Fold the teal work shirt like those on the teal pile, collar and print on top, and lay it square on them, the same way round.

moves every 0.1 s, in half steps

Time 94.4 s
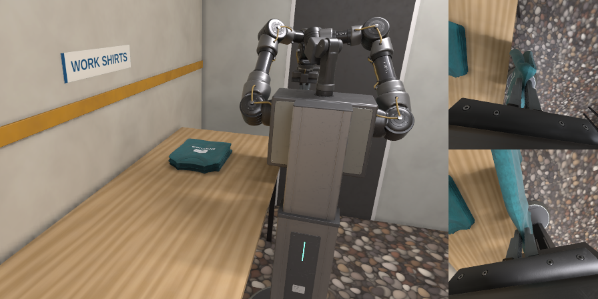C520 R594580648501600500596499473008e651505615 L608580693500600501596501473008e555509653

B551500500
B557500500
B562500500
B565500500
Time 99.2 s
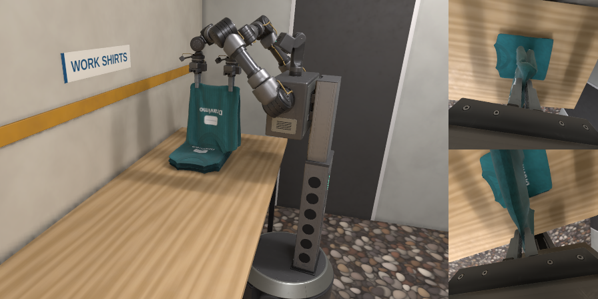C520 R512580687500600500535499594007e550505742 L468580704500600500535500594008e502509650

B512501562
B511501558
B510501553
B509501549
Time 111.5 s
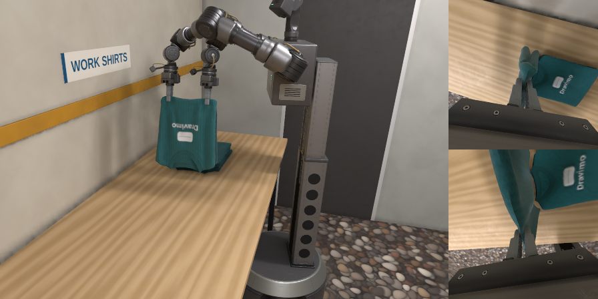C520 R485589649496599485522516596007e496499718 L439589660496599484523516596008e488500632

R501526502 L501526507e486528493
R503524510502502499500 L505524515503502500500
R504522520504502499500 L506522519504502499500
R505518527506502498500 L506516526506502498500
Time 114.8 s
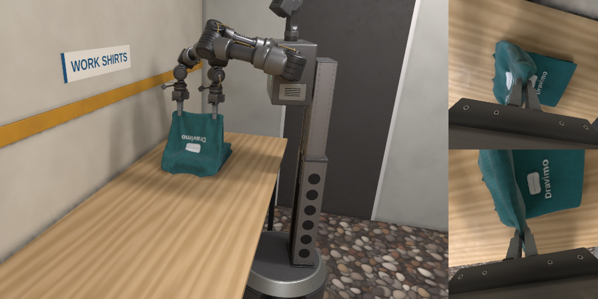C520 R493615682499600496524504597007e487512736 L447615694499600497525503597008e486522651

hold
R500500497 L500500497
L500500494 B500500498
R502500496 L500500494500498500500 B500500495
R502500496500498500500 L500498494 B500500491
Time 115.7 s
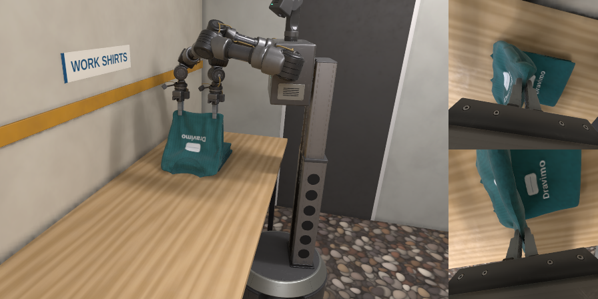C520 R493614684499600496527504596007e490512739 L448615697499600497527503596008e483522652

R500500479500494500500e505494475 L497498469500494500500 B500500481
R500500476500494500500e503498476 L497498466500494500500 B500500480
R499500474500494500500 L497498463500492500500 B500500479
R499500472500492500500 L497500460500492500500 B500500477
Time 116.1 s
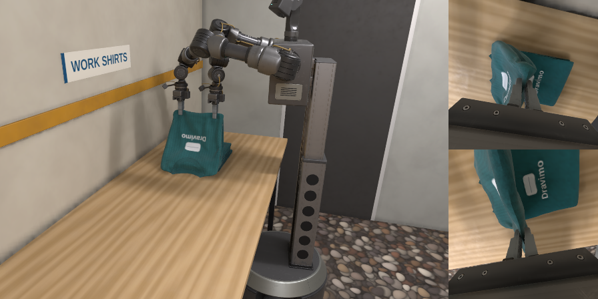C520 R493615685499600496528504596007e494511740 L448615699499600497528503596008e479521652

R499498472500492500500 L495500457500492500500 B500500477
R500498469500490500500 L495498454500492500500 B500500477
R498498467500490500500 L495498454500490500500 B500500477
R500500466498492501500 L495498451500490500500 B500500477
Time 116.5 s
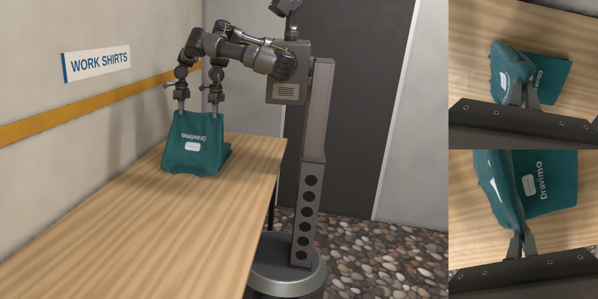C520 R493614686499600497528503596007e499512740 L448615700499600497529503596008e474520651

R501500467498492501500 L495500451500490500500 B500500478
R500500469500490500500 L497500453499490498500 B500500479
R500500469500490500500 L496500456499492498500 B500500480
R498500470500492500500 L495498457500492500500 B500500481
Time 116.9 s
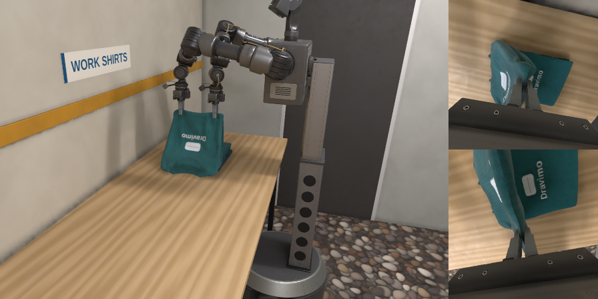C520 R493615686499600496528504596007e503512741 L448615699499600496528504596008e469519650

R499498472500492500500 L496498459500492500500 B500500483
R499498474501494502500 L496500461500492500500 B500500485
R499500474501494502500 L496500464500494500500 B500500488
R499500477500494500500 L497500469500494500500 B500500490
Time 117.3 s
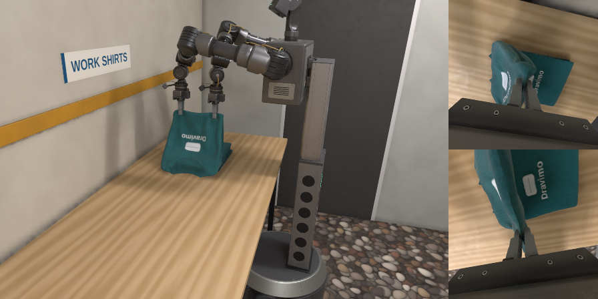C520 R493615685499600497528503596007e506513739 L448615698499600496528504596008e466518648

R499500480500494500500 L498500473500494500500 B500500493
R501500486500496500500 L499500477 B500500495
R501500489500496500500 L498498483500496500500
R501498492 L498498486
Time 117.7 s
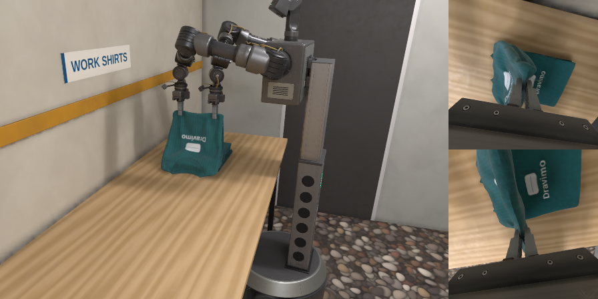C520 R493615683499600497526503597007e507513737 L448615696499600497526504597008e464518645

R499498493 L499500490
R500498494 L501500492
hold
hold
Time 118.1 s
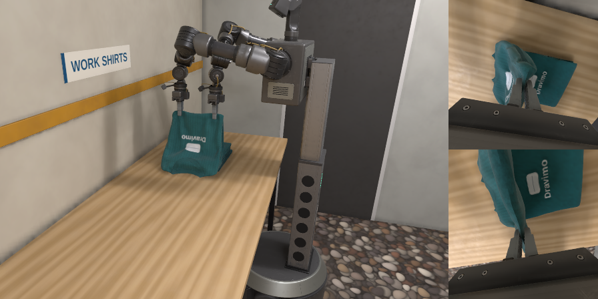C520 R493614682499600497525503597007e507513736 L447615694499600497525503597008e464518643

R501500502
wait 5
R501502502 L501500502
R502504506500498500500 L501502504500498500500
R503508510498498501500 L503508510498498501500
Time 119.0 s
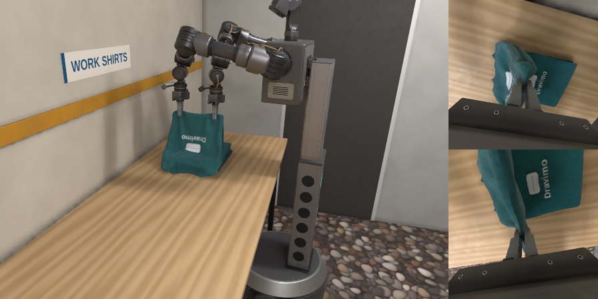C520 R493615683499600497525503597007e507514737 L448615694499600497525504597008e464518644

R505512515 L505512515
R506516519497500500500 L507516520497500500500
R507520523496500501500 L505518525496500501500
R508524528496500501500 L508524528496500501500
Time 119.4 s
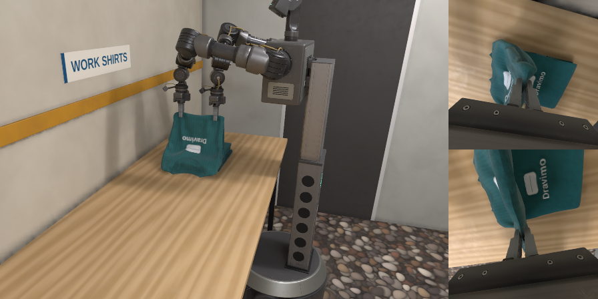C520 R494618686499600495524505597007e506516741 L449618698499600495525506597008e465521649

R509526532496500501500 L509526532496500501500
R510528533496500501500 L510528533496500501500
R510528533494500502500 L510528533494500502500
R509526535494500502500 L510528533
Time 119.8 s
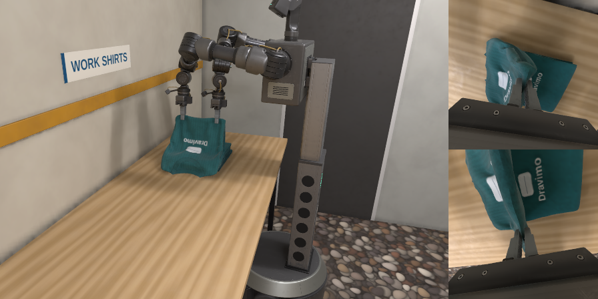C520 R496624693497600491524509597007e505520749 L450624704498600491524509597008e467526658

R510528533494500500500 L510528533496500501500
R509528532494500500500 L509528532496500501500
R509528532496500501500 L509528532494500502500
R509528532494500502500 L507528533494500502500
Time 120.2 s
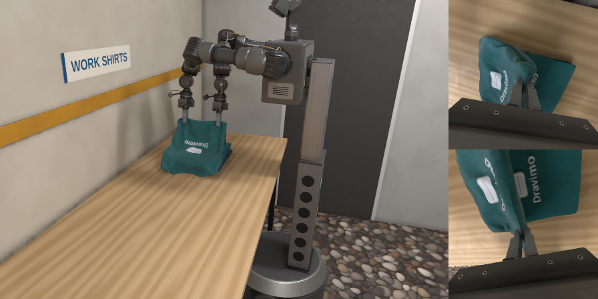C520 R498630699497599488524513596007e505524758 L452630711497599488524513596008e471531668

R509528532494500502500 L510530533494500502500
R510528533494502502500e504520539 L509528532494500502500
R509528532493500501500 L509528532494500502500
R509528532493500501500 L508528530494500502500
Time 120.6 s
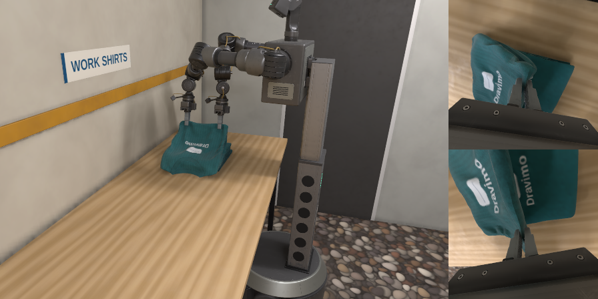C520 R500636706496599483524517595007e506529766 L454636718496598483524517596008e477538679

R509528532 L508528530496500501500
R506526529496500501500 L506526529496500501500
R506524526496500501500 L506524526496500501500
R505518522496500501500 L507520520496500501500
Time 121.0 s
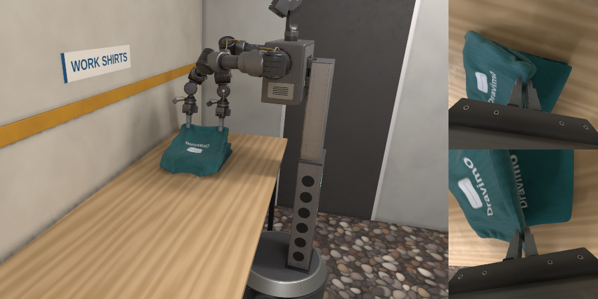C520 R501641712495598480524520595007e507534774 L455641723495598480524521595008e485545689

R506514516496500501500 L504514517497500503500
R503510510 L503508510
R502506506 Le508516506
L502502499
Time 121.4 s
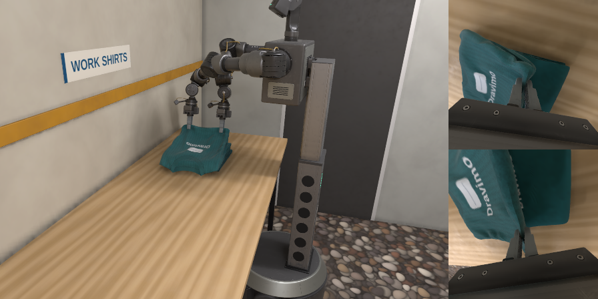C520 R502644715495597478524522594007e508537778 L456643726494597478523522595008e489549693

hold
L501500502
hold
hold
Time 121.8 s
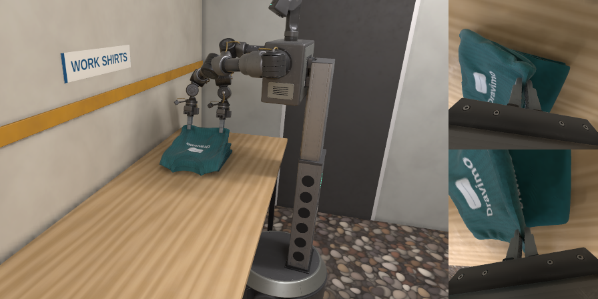C520 R502644715495598478524522595007e508537778 L456644726494597478523522595008e490550693

hold
hold
hold
hold
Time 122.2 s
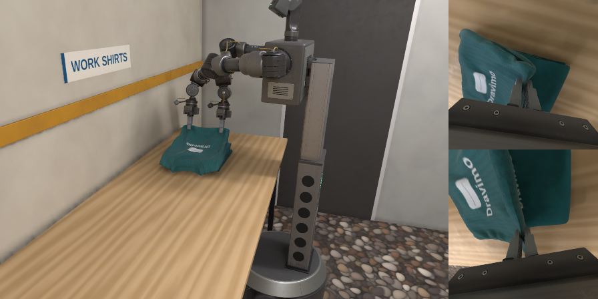C520 R502644715495598478524522595007e508537778 L456644726494597478523522595008e490550693

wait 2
L500500497 B500500499
R499500498 L499500496 B500500497
R499500496 L498500494 B500500495
R499500496498498501500 L498498494 B500500493
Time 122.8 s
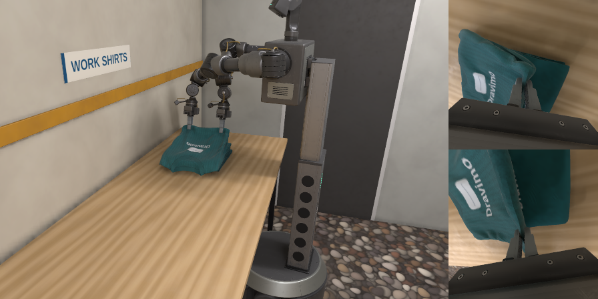C520 R502644715495597478525522594007e509537778 L456644726494598479524522594008e489550693

R499500496 L498498491500498500500 B500500492
R498500494500498500500 L497498490 B500500490
R497498490500496500500 L495500485500496500500 B500500488
R495498485500496500500 L494500481500496500500 B500500486
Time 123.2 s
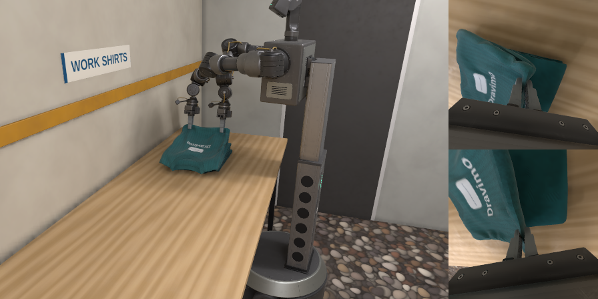C520 R502644716494597478525523594007e511537779 L457644728494597479525522594008e487549694

R494500484500496500500 L493500477500494500500 B500500485
R493500482500494500500 L492500475500494500500 B500500484
R493500482500494500500 L491500471500494500500 B500500482
R493498480500494500500 L490500469499494498500 B500500481
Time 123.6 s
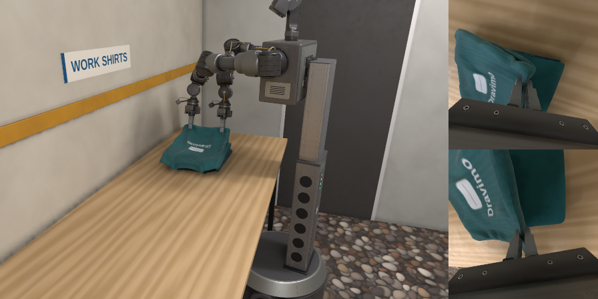C520 R503644717494597478527522594007e515537780 L458644730494597479527522594008e482548694

R492498478500494500500 L489498465499494498500 B500500480
R492498475500492500500 L487498464500492500500 B500500479
R491500474500492500500e491498474 L487498461500492500500 B500500478
R489500472500492500500e490498469 L486500459500490500500 B500500477
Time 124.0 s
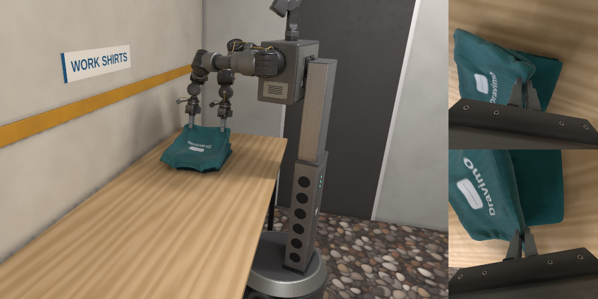C520 R503644718494598479528522593007e520537780 L458644731494597478528523593008e477546695

R487500472498492501500e490498469 L485500458500490500500 B500500477
R488500471498490501500e491502474 L485500455500490500500 B500500476
R490498469500490500500e489500472 L484498453500492500500 B500500476
R488500468500490500500 L485500452500490500500 B500500476
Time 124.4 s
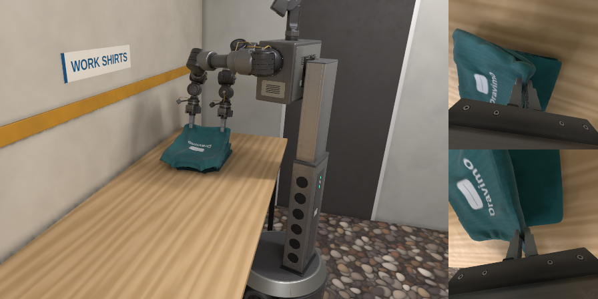C520 R503644718494597478528522593007e524537779 L458644732493597479528522593008e471545695

R487500469500490500500 L484500453500490500500 B500500476
R487498469500490500500 L482500452500490500500 B500500476
R488500468500490500500 L484500453499490498500 B500500476
R488500468500490500500 L484498453499490498500 B500500476
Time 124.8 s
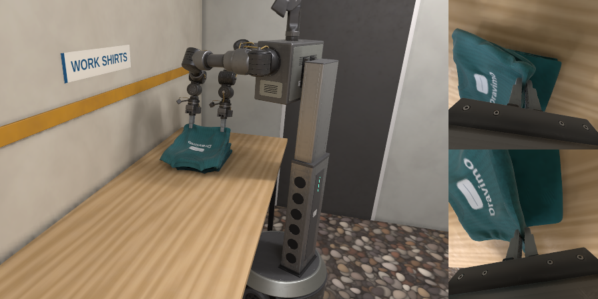C520 R503644719494597479528522593007e529538778 L458644732494597478528523593008e465544695

R488500468498490501500 L484498453500490500500 B500500476
R488498471498490501500 L484498453500490500500 B500500478
R488498471500492500500 L484500453500490500500 B500500479
R488498471500492500500 L485500455500490500500 B500500480
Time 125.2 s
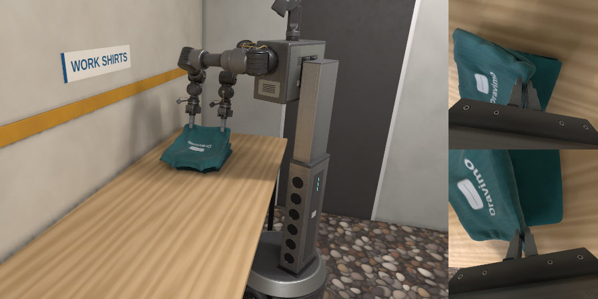C520 R503644719494597478528522593007e533538776 L458644731494597478528523593008e459543696

R488500471500492500500 L485500458500492500500 B500500480
R489500472500492500500 L485498461500492500500 B500500482
R491500474500492500500 L486498462500492500500 B500500483
R492500475500492500500 L487500464500492500500 B500500485
